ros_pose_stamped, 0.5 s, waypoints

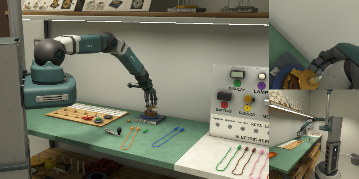R 630 493 902, 6 -2 -100, 72 70 2, 42, tips 16 17 124, 24 74 126, 6 74 125. Base. Camera 19 -1325 1462, 26 94 -23, 96 -27 0
pose: {position: {x: 0.6302, y: 0.4927, z: 0.9024}, orientation: {x: 0.389, y: 0.921, z: 0.000, w: 0.032}}
gripper: {position: 0.0419}
thumb: {thumb_x: 0.0156, thumb_y: 0.0170, thumb_z: 0.1245}
index: {index_x: 0.0243, index_y: 0.0737, index_z: 0.1255}
middle: {middle_x: 0.0064, middle_y: 0.0742, middle_z: 0.1251}
base: {forward: 0.0000, left: 0.0000, turn_left: 0.000}

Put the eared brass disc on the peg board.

pose: {position: {x: 0.6294, y: 0.4927, z: 0.9435}, orientation: {x: 0.389, y: 0.921, z: -0.001, w: 0.032}}
gripper: {position: 0.0271}
thumb: {thumb_x: 0.0160, thumb_y: 0.0235, thumb_z: 0.1234}
index: {index_x: 0.0239, index_y: 0.0721, index_z: 0.1251}
middle: {middle_x: 0.0063, middle_y: 0.0706, middle_z: 0.1242}
